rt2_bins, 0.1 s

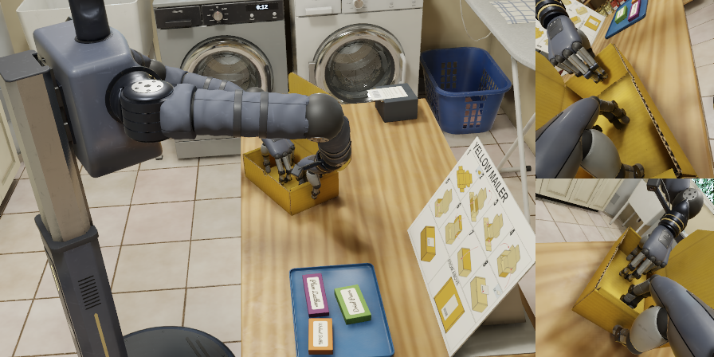R 500 -114 48, 8 9 -99, 1 100 10, 19, tips 15 31 124, 24 64 126, 9 65 125, -10 45 57, -22 42 50. L 492 53 17, 0 -1 -100, -8 100 -1, 61, tips 16 -7 124, 24 -83 125, 6 -82 125, -10 -40 65, -21 -39 59. Base. Camera -311 -1394 1084, 39 74 -55, 86 -51 -7

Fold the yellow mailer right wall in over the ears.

0 128 128 128 115 135 128 199 128 128 128 128 128 128 128 128 128 128 128 128 128 128 128 128 128 128 128 128 128 101 128 128 128 128 128 128 128 128 128 128 128 128 128 128 128 128 128 128
